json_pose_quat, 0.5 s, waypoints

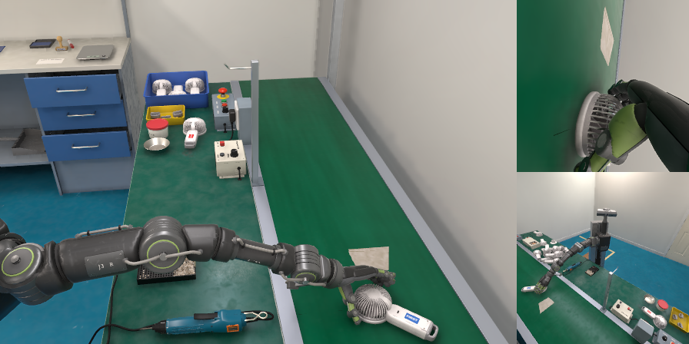R 450 -750 21, -15 -68 -72, 95 -29 8, 83, tips 16 -14 107, 25 112 102, 7 114 107, -11 114 102, -32 108 83. Camera -324 -798 856, 77 33 -55, 40 -92 0
{"arm": {"position": [0.450, -0.750, 0.021], "rotation": [0.253, 0.754, 0.539, -0.278], "gripper": 0.083, "thumb": [0.016, -0.014, 0.107], "index": [0.025, 0.112, 0.102], "middle": [0.007, 0.114, 0.107], "ring": [-0.011, 0.114, 0.102], "little": [-0.032, 0.108, 0.083]}}

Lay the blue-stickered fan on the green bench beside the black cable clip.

{"arm": {"position": [0.450, -0.749, 0.022], "thumb": [0.016, -0.015, 0.107], "ring": [-0.012, 0.114, 0.102], "little": [-0.031, 0.108, 0.083]}}
